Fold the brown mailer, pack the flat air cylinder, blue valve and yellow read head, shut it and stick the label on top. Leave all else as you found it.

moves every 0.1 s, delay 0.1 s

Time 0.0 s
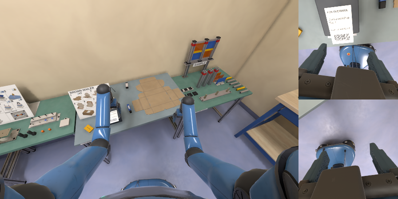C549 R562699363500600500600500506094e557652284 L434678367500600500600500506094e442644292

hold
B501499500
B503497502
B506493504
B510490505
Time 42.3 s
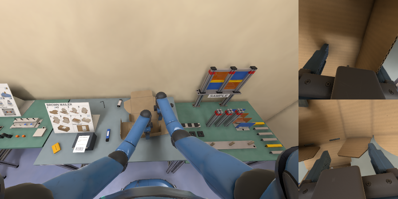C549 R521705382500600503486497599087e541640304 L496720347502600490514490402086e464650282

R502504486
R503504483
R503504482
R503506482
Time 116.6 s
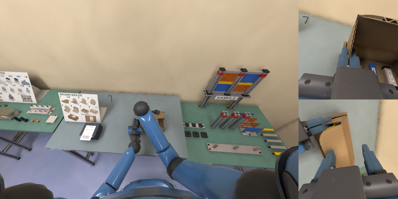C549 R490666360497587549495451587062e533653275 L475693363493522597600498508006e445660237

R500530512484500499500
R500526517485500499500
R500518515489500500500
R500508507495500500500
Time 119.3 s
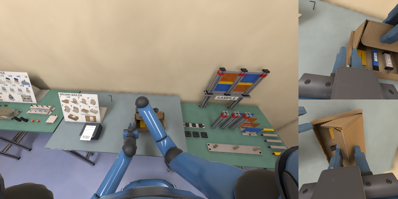C549 R490682364498595530494470595030e532649283 L468687348493546588600498508014e440658224

R502514492515500501500 L466477499
R502518490518500501500 L473482499
R502520491519500501500 L487491500
R501519492519500501500
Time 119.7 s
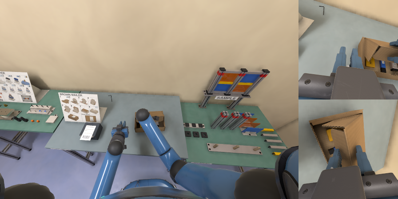C549 R490687361497586550494450586036e538656269 L454678347494547588600498508014e443657217

R501520493519500501500
R501517494512499501500
R501511494496499500500
R500506493485500499514
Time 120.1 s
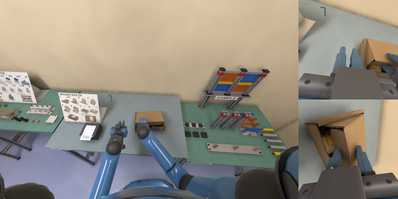C549 R491695357495571570495430571036e546659256 L453678347493547588600498508014e443657217

R500504492481500498500
R500503492484500499522
R500501496492500500500
hold
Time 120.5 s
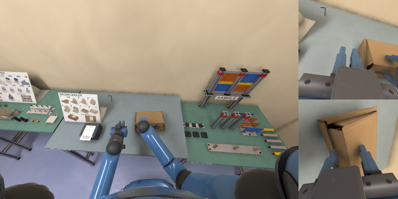C549 R491697354496586552494448585058e543658261 L454678347493547588600498509014e443657217

hold
R501503498497500499500
R501510496492500499500
R500516495491500499500
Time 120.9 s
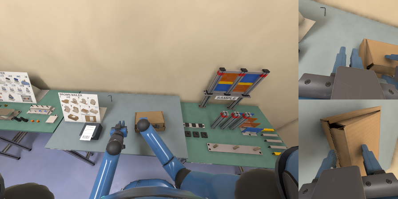C549 R491697353496587548494451587059e542658263 L453678347493547588600498509014e443657217

R500519496494500500500
R500519498498500500500
R501516499
R500510499
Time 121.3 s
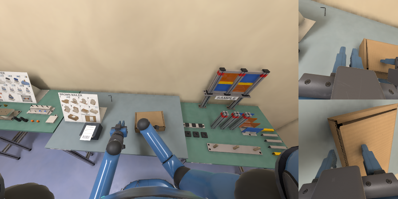C549 R491705352497591541493459591058e541657264 L454678347493547588600498509014e443657217

hold
hold
R500502500 L500500500
hold
R500497498 L496501500499499497520
